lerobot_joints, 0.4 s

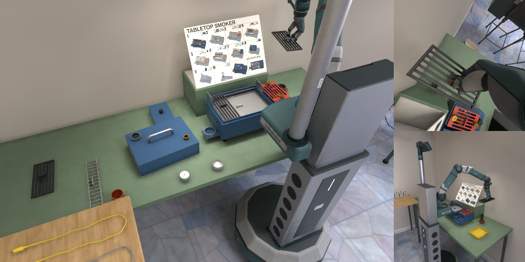R joints 27 26 89 62 78, 558 -208 327, 18 57 -80, -17 -79 -59, 0, tips 40 63 112, 22 49 122, 5 41 112. Torso joints 650. Base. Camera -556 714 960, 68 -24 -69, -35 -93 -3
{"j1.pos": 26.6, "j2.pos": 26.2, "j3.pos": 89.5, "j4.pos": 61.6, "j5.pos": 77.6, "grip.pos": 0, "thumb_x.pos": 40.2, "thumb_y.pos": 63.3, "thumb_z.pos": 112.3, "index_x.pos": 21.7, "index_y.pos": 49.0, "index_z.pos": 122.1, "middle_x.pos": 5.3, "middle_y.pos": 41.2, "middle_z.pos": 111.7, "t1.pos": 649.5, "forward.pos": 0.0, "left.pos": 0.0, "turn_left.pos": 0.0}

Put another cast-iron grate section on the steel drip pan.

{"j1.pos": 24.8, "j2.pos": 20.5, "j3.pos": 88.9, "j4.pos": 67.6, "j5.pos": 61.9, "grip.pos": 0, "thumb_x.pos": 18.8, "thumb_y.pos": 63.4, "thumb_z.pos": 114.4, "index_x.pos": 22.2, "index_y.pos": 46.6, "index_z.pos": 121.6, "middle_x.pos": 5.3, "middle_y.pos": 41.1, "middle_z.pos": 111.7, "t1.pos": 649.7, "forward.pos": 0.0, "left.pos": 0.0, "turn_left.pos": 0.0}
